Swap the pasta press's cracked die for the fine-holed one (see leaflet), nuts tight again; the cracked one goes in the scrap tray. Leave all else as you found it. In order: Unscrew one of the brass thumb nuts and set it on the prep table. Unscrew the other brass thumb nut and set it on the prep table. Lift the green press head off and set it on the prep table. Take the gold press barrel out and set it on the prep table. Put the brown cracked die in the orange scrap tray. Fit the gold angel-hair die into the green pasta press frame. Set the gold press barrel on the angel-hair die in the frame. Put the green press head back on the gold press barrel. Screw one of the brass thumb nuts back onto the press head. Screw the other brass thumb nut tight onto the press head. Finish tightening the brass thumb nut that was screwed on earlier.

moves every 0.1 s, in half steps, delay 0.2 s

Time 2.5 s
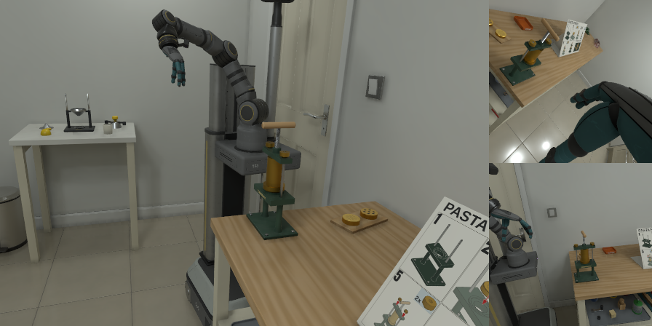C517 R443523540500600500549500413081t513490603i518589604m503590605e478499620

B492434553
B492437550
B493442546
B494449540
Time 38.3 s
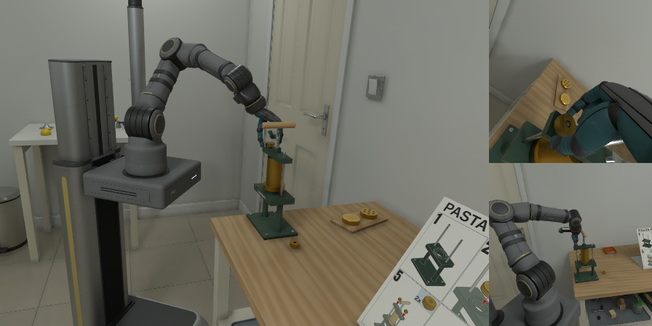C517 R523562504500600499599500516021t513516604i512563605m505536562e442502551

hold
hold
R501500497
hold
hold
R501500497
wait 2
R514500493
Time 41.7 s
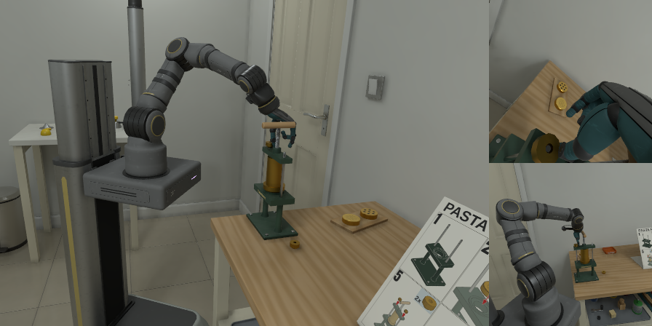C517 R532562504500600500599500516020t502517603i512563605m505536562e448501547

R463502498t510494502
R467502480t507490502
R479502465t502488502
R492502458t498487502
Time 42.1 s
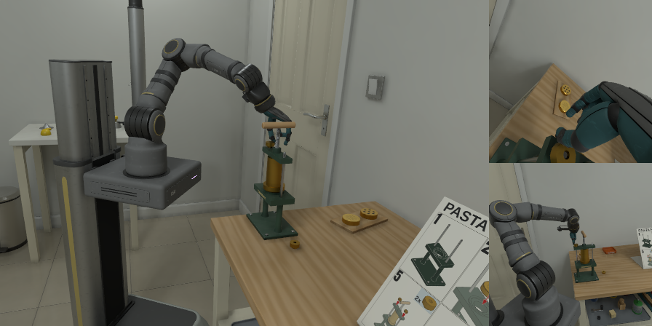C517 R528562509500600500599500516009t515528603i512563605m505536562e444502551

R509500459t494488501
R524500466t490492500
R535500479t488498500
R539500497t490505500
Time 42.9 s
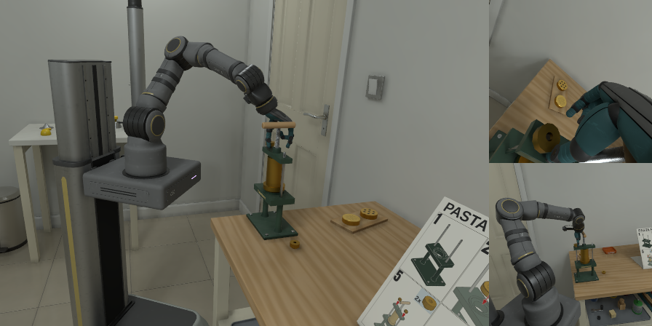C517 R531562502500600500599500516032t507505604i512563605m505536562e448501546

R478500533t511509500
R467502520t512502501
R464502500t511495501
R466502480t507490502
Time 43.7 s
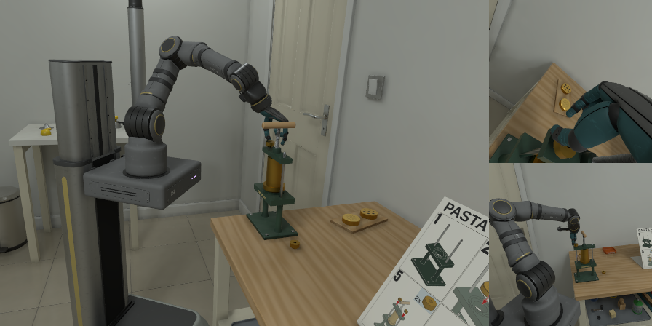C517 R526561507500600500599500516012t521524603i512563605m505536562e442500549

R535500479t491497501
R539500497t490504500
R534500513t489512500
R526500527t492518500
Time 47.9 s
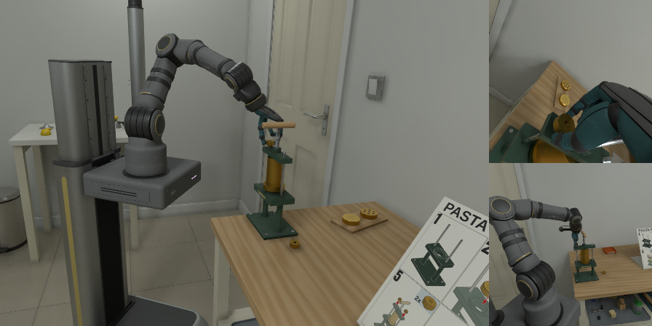C517 R522560504500600500599500516014t513521605i512558606m505536562e440499548

Rm500500497
Rt501516495i502484495m500500497
Rt501515496
R501500497500490500500m500500497
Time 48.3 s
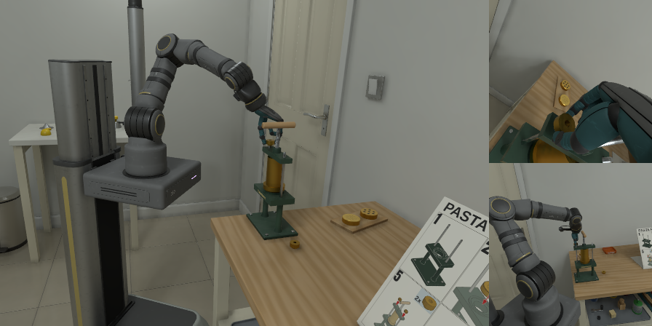C517 R523560504500600500599500516012t513522604i513557605m505536559e440499548

R501500497500480500500
R501498497500466500500
R499496498500458500500m500500498
R499488498500452500500e511478445
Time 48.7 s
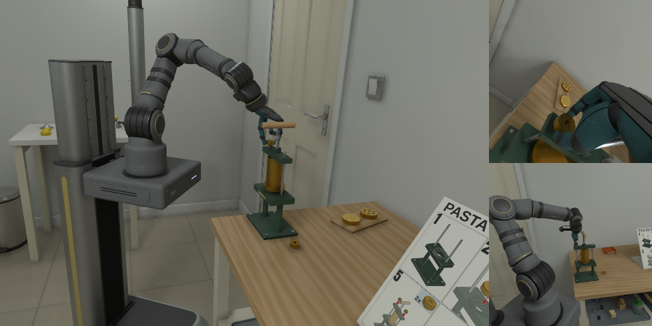C517 R523560504500600500598500520012t513522604i512557605m505536556e440498546

R497476497500452500500
R478454486500462500500m500501499
R451440475
R417452457
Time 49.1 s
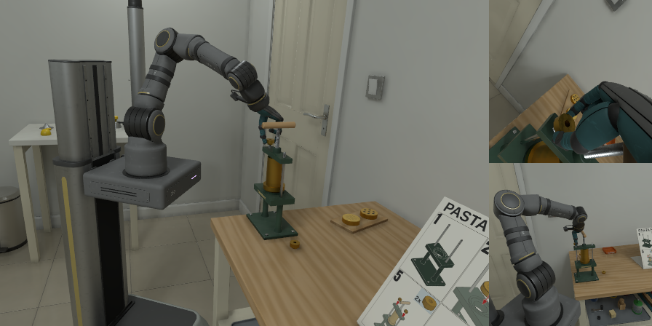C517 R522559504500600500590500544012t513522604i512557605m505536554e442495538

R393478444500502500500
R386508428501508502500
R397532413501512502500
R435556400501518502500
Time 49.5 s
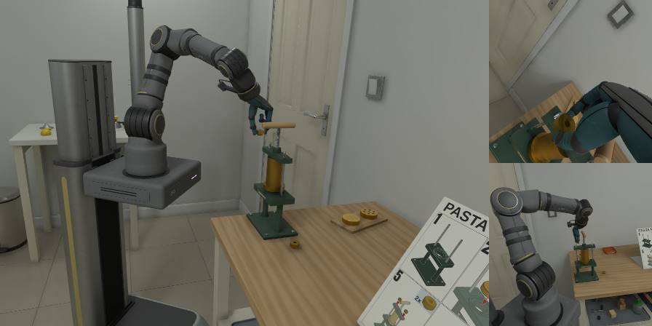C517 R512552498500600500585500552012t513522604i512557605m505537553e438494538

R475574392501522502500
R511582399501524502500
R531580408501522502500
R544572413498522501500e417500288
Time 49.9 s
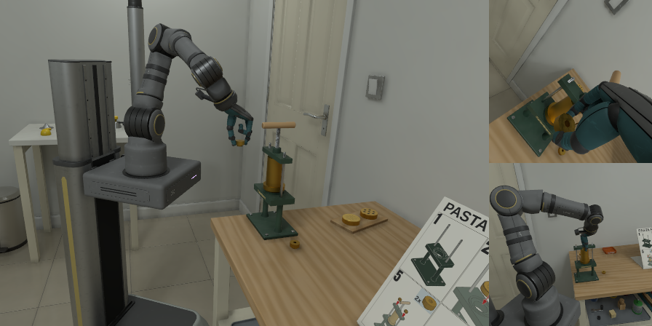C517 R500559484500600500590500545012t513522604i512557605m505537553e437492532

R554570405497522497500e426530282
R560580398496522495500e468556308
R562594393499522496500e511568339
R558600393499520498500
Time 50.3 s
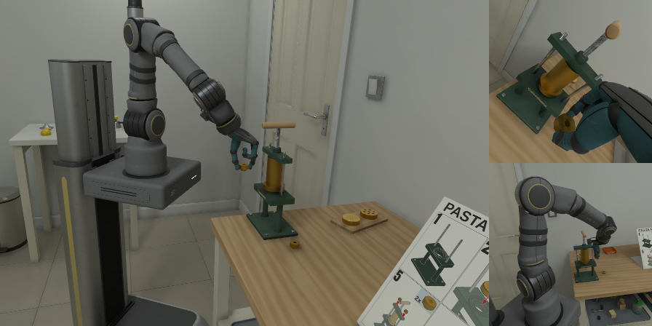C517 R504571469499600501594501534012t513522604i512557605m505537553e427490501

R553600392498520501500e540582384
R551598391498520501500e539592393
R550596389498520501500e535604401
R550596389497518499500e535612412
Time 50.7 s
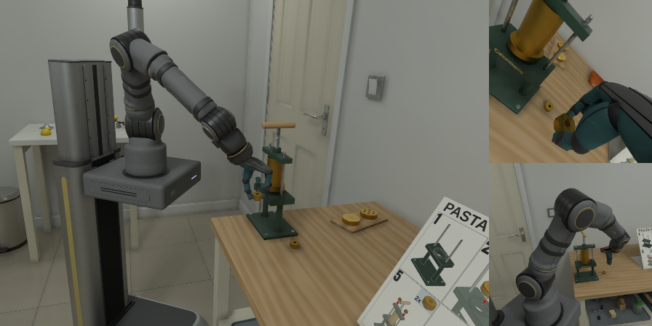C517 R514586452500600501597500523012t513522604i512557605m505537553e430502476

R549598392497518499500e536620422
R543604404497516499500e537622436
R533610425498514501500
R521606452498510501500
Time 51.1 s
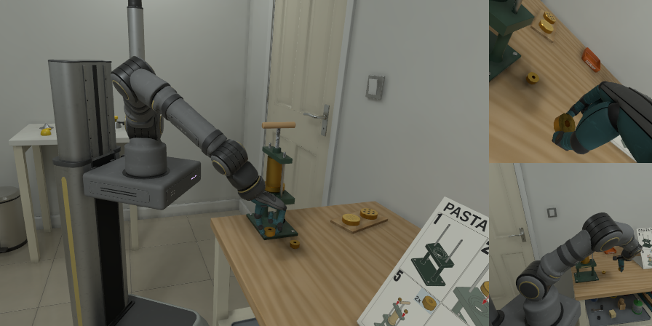C517 R522601434500600501599500514012t513522604i512557605m505537553e436519461

R512582475
R505554490
R503526497
hold
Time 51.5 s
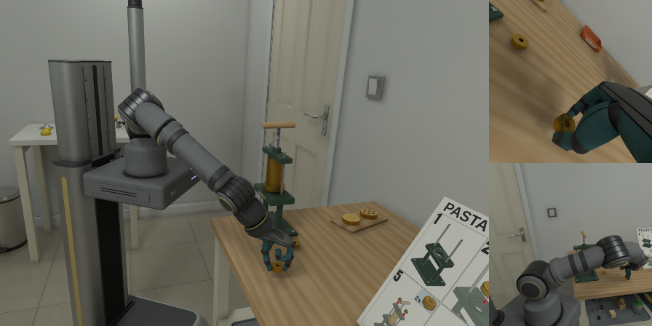C517 R526618424499600501600500508012t513522604i512557605m505537553e441535455

hold
R500500500
hold
R500500500t501513497i502487497
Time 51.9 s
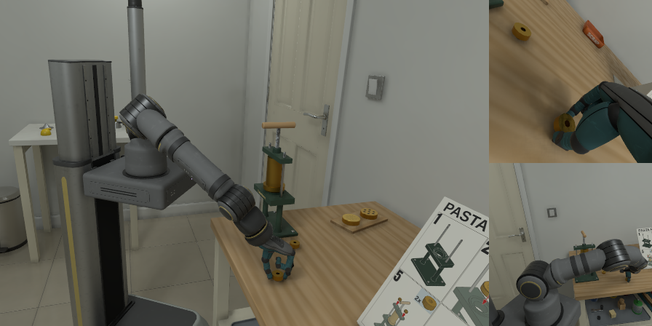C517 R526622424500600500600500507012t513522604i512557605m505537553e442537454

Rt500505499i501495499
R500500500500498500500t500499500i500501500
Rt500499500i500501500
R500498500500500500500t500498500i500501500
R500498500500502500500t500498500i500502500
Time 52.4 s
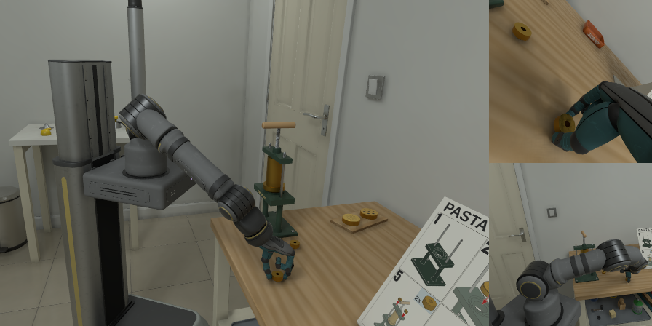C517 R526622424500600500600500508015t513521604i512558605m505537553e442537454

R500496500t500494500i500505500m500500501
R500480500t500492500i500509500m500499505
R500458500t500493500i500507500m500499506
R503442501m500499506
R501440502m500500504
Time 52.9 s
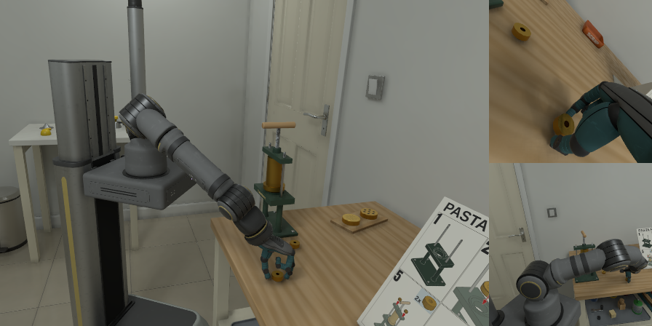C517 R526621424500600500600500507023t513515605i512564605m505537555e441537455

R502454499m500501503
R500474500
Rm500500501
hold
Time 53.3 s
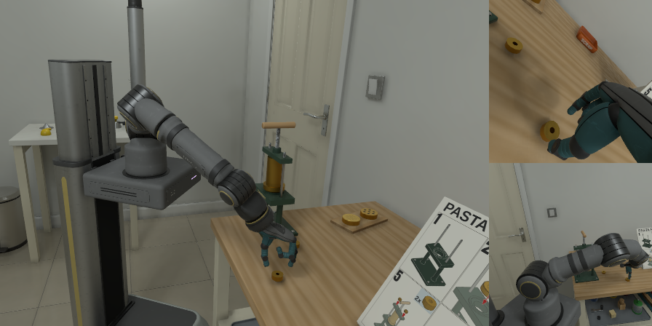C517 R526612424500600500600500507028t513511604i512568605m505536561e440532456

hold
hold
hold
hold
R501500502
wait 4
Rt500498501i501503501m500500503
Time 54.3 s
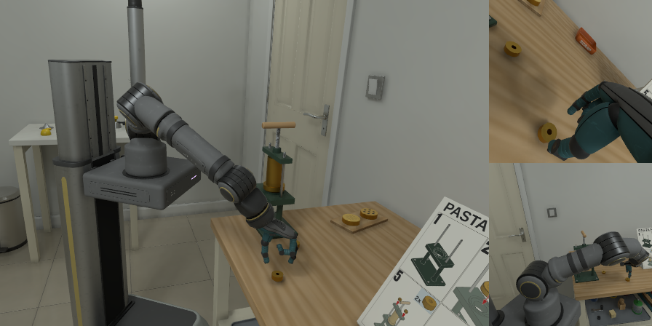C517 R526611424500600500600500507028t513511604i512568605m505536562e440531456

Rt500492501i503510501m499503517
Rt500485500i504515500m499517534
Rt500482498i505515499m500542537
Rt500486498i505512498m501543524
Rm501536508
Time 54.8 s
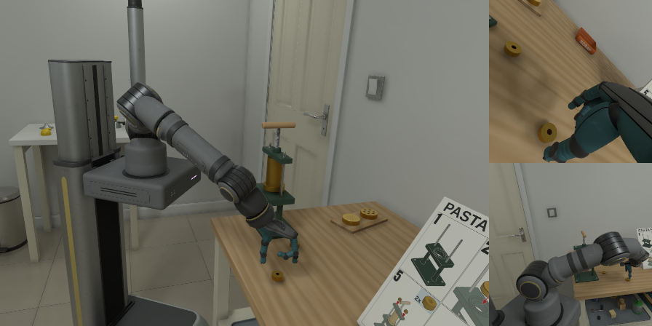C517 R526611424500600500600500507058t512497605i516583606m504553597e440531456

hold
Rm500509500
R501496502t500502501i500498501m500497500
R505474509499508498500t500507501i500492501m500490500
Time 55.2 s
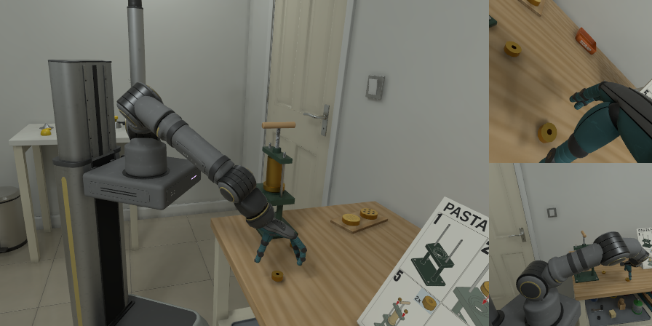C517 R526611424500600500600500507081t512490603i520589604m505588605e440531456

R509448520497518497500t500511501i500488501m500489500
R514414535496530495500t500511501i500488500m500489500
R518388547495540493500t500509501i500490500m500488500
R519372553495546491500t500506499i500489500m500489500
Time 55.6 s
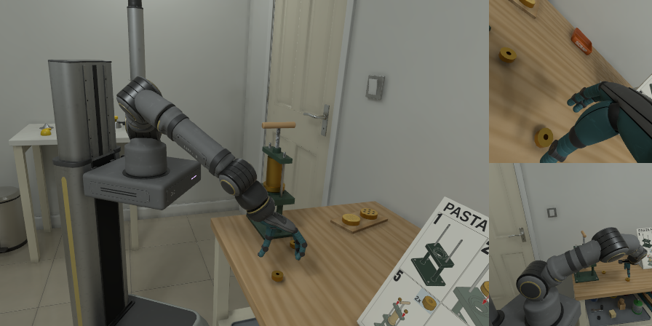C517 R527606426501600499600499502069t512497604i520579606m505578605e440528457

R520366557495550491500t500504498i501496500m500495500e500386602
R519366561495550491500t500506499i501496500m500497500e499396613
R517368566495550491500t500499500i500499500m500498500e499408619
R515370573495550491500t500504500i499494499m500495499e498420628
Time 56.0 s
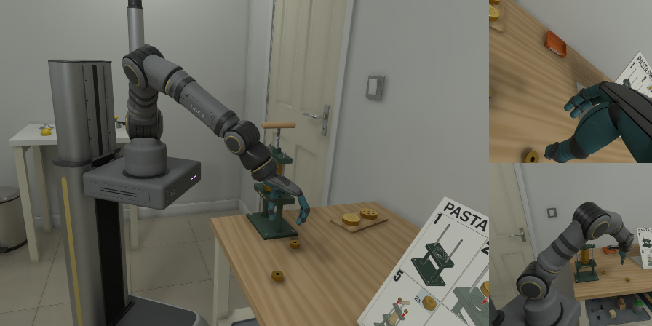C517 R530586434505600495597494477049t512506605i520569606m505567606e439509470

R511372581494550489500t500504500i500498500m500499500e492434628
R507378587494552489500e485448620
R503382592494552489500i500499500m500501500e478462607
R500386597495552491500t500502500i500501500m500501500e476472593
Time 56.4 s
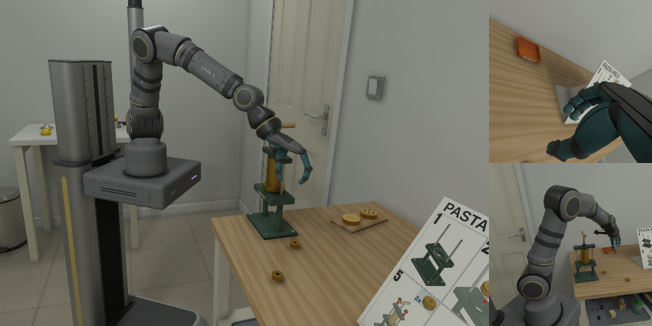C517 R533565446508599490587488451042t512510605i520565605m505564605e439495490

R497390601495550491500i500501500e475482581
R495398606495550491500i500501500
R490406611495552491500
R485422620495552491500
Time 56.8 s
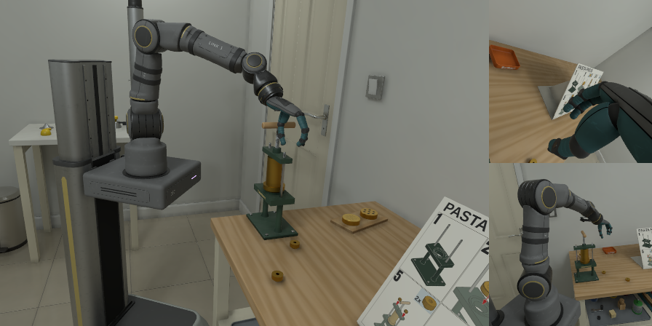C517 R532547461510598485569482430041t512512605i520566605m505566605e435490506

R479440626495550491500
R474484619495546493500
R475526604495538493500
R482556570497526497500
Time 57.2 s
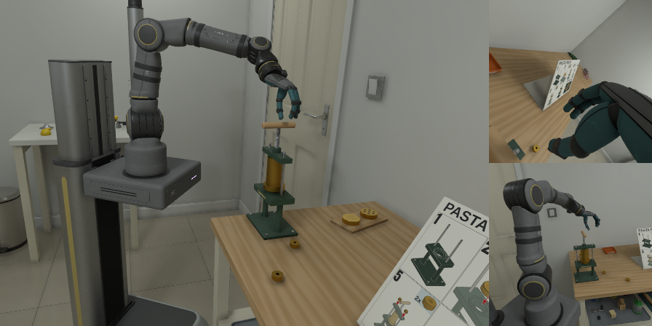C517 R530535481510597479546477414041t512513605i520566605m505566605e433489516

R490566537
R496552514
R499530503
hold
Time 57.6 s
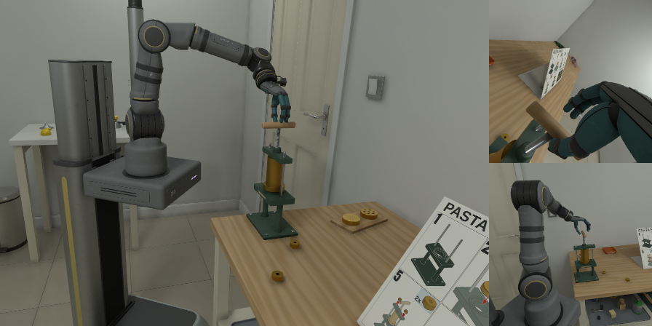C517 R527542492509596475533474409041t512513605i520566605m505566605e435489512

hold
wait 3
R501500497
R501500496
hold
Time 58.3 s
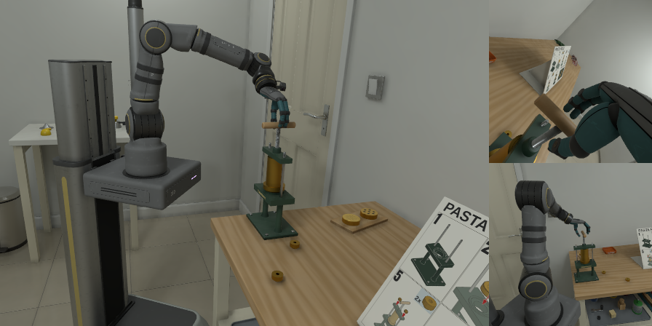C517 R527545492508597475533474409041t512513605i520566605m505566605e437490510

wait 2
Rt500502500i500498500m500498500
R502500499502498499500t500505500i500495500m500495500
R502500499502500499500t500505500i500495500
R500500500500502500500t500505500i500495500m500495500
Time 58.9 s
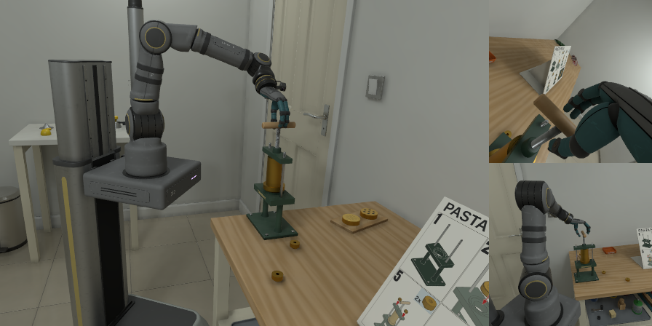C517 R527545492508597475533474409040t512513605i520565605m505565605e437490510

Rt500505500i500495500m500495500
R499500498500502500500t500504500i500495500m500495500
Rt500505500i500495500m500495500
Rt500505500i500495500m500495500
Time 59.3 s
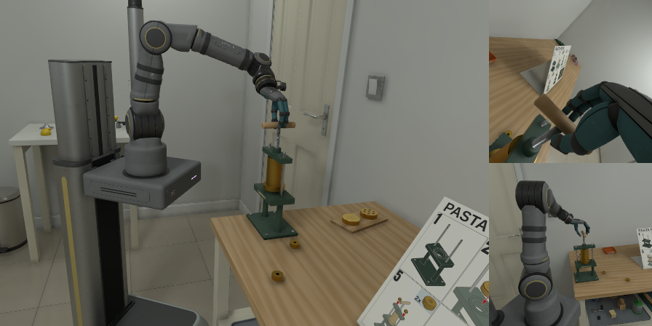C517 R527545492509597476532474409028t513519605i520559605m505559605e437490510

Rt500505500i500495500m500495500
Rt500505500i500495500m500495500
Rt500505500i500499500m501500500
Rt500504499i500497499m500498499
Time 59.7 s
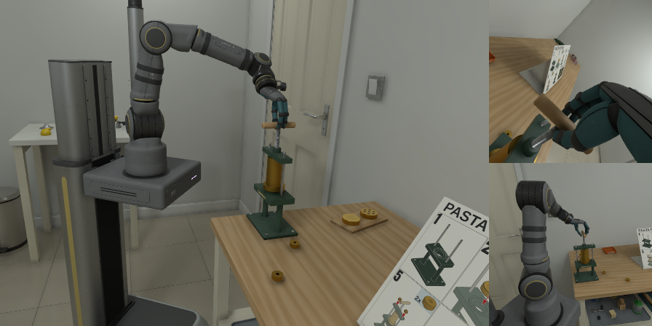C517 R527545492508597476532474409016t513524605i520553606m505553606e437490510

Rt501511496i499494498m500494497
Rt502517494i498490497m499490496
Rt502518493i498490496m499490495
R502498499t502518493i498489496
Re499498509
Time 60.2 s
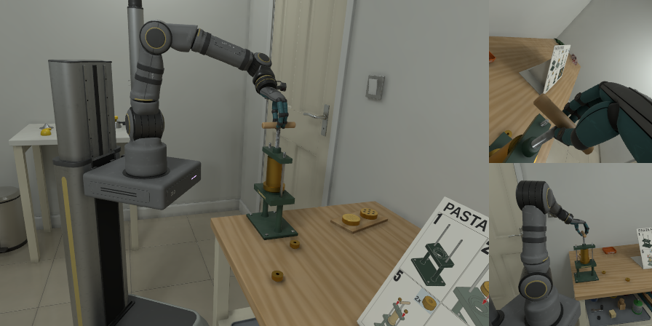C517 R527545492508597476532474409012t513527604i520551605m505551605e437490510

Rt502519493i499490497m500491497
hold
hold
hold
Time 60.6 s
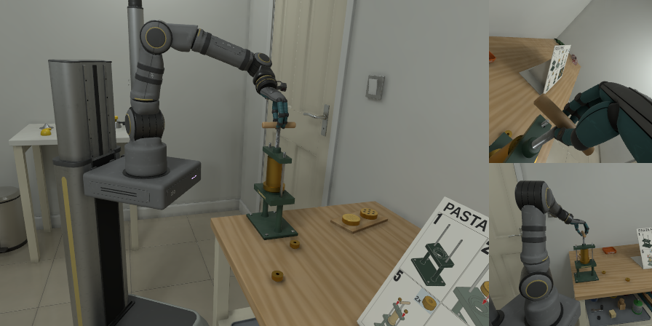C517 R527545492508597476532474409011t513527604i520551605m505551605e437490511

hold
R500482500
R500466500
R499450498
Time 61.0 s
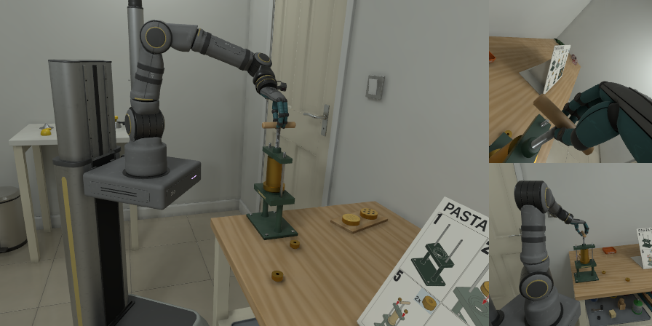C517 R527545492508597476532474409011t513527604i521550605m505551605e437490511

R503440497
R518430490500496500500
R538420480500490500500
R568446459500480500500
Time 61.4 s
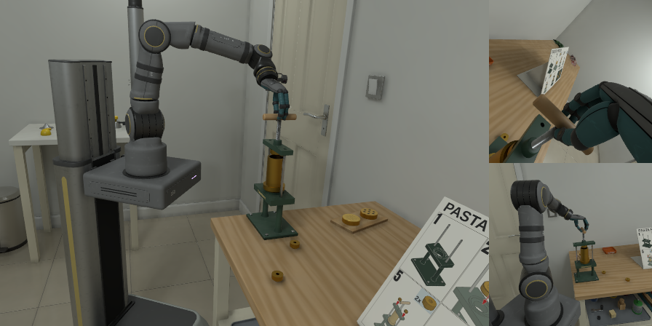C517 R527538492508597476532474409011t513527604i521550605m505551605e435489513

R591484440499470498500
R598530423499460498500
R594562416499454498500
R583582411499450498500e527530433
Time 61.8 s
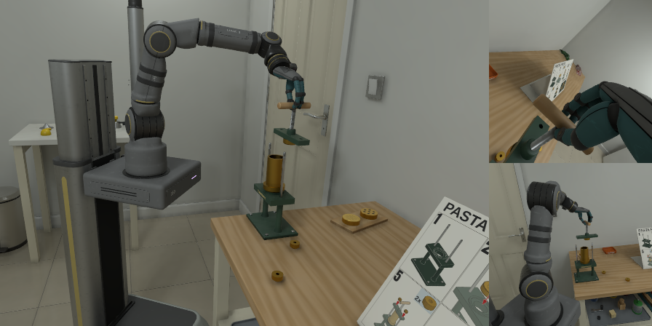C517 R538531485511597477542475413011t513527604i521550605m505551605e441491505

R574592410499450498500
R564600410499448498500
R553606409501448497500
R540610410501446497500
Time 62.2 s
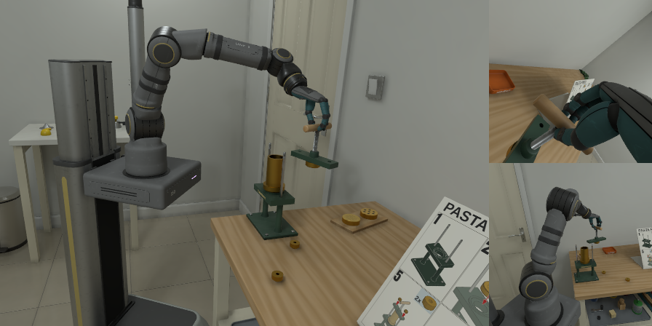C517 R552544472517597480564474427011t513527604i521550605m505551606e447497493

R528614412501446497500
R516616412499446498500
R507618413499448498500
R504620414501448497500
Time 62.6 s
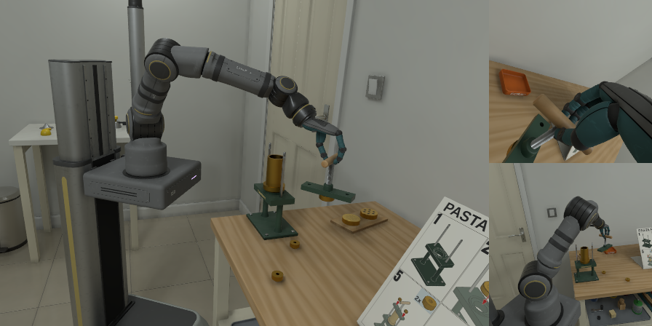C517 R559562457521597486582475449011t513527604i521550605m505551606e449505480

R503622418501452497500
R502622434501462497500
R501616455499474498500
R498592475499486498500
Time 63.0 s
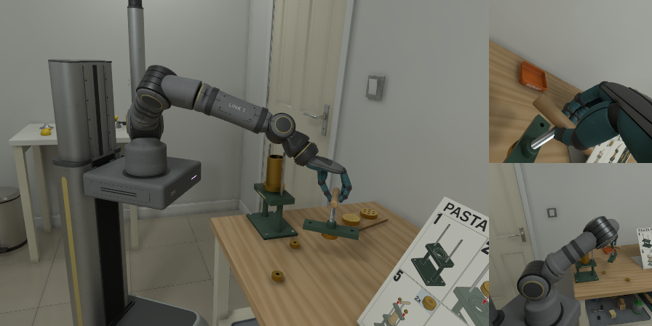C517 R561582444524597493593475473011t513527604i521550605m505551606e449521464

R499564490
R499532498
hold
R499502503
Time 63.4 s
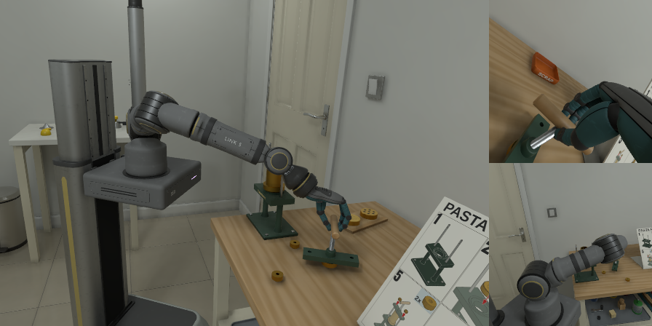C517 R561597440525597495595474481011t513527604i521550605m505551606e449535458

hold
hold
hold
R500500500500498500500t501510497i499495498m500495498
Rt500499500i500499500m500499500
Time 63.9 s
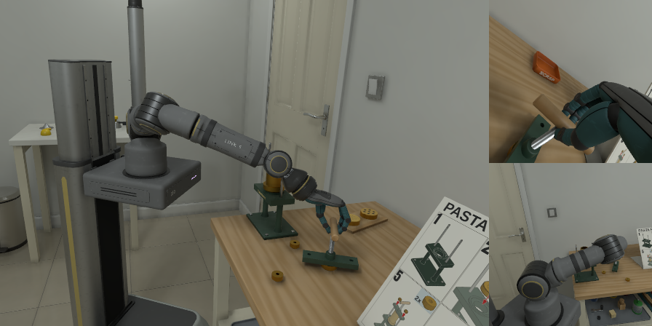C517 R561598440526596495595474481011t513527604i521550605m505551606e450536458

Ri500501500m500501500
Rt500499500i500502500m500502500
R500500500500502500500t500499500i500502500m500503500
R500496500t500498500i500503500m500503500
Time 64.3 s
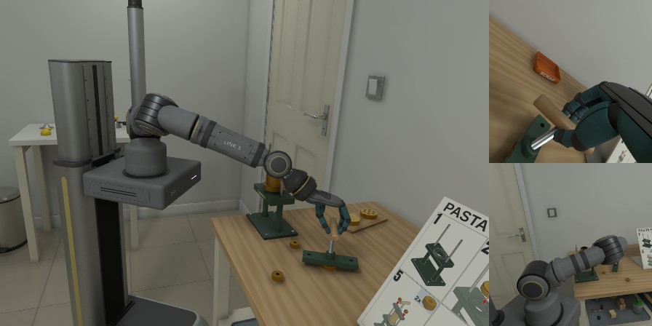C517 R561598440526596495595474482014t513525605i521552606m505552606e450536458

R500474500t500492500i500508500m500508500
R497448503501498502500t500488500i500513500m500512500
R485420518501492504500t500484500i499516500m500516500
R471404538501484508500t500483500i499517500m500517500
